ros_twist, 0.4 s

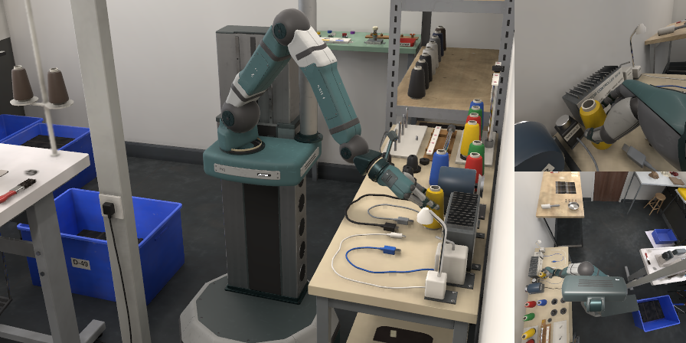R 237 588 854, -31 78 -55, 93 37 -1, 27, tips 15 17 125, 15 75 126, 6 44 75. Base. Camera 1762 750 1612, -84 -35 -41, -37 93 -4

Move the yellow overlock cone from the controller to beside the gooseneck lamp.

twist: {linear: {x: 0.001, y: -0.005, z: 0.029}, angular: {x: 0.00, y: 0.00, z: 0.00}}
gripper: {position: 0.011}
thumb: {thumb_x: 0.001, thumb_y: 0.039, thumb_z: -0.008}
index: {index_x: 0.003, index_y: -0.035, index_z: -0.011}
middle: {middle_x: 0.000, middle_y: 0.000, middle_z: -0.011}
cmd_vel: {linear: {x: 0.000, y: 0.000}, angular: {z: 0.000}}
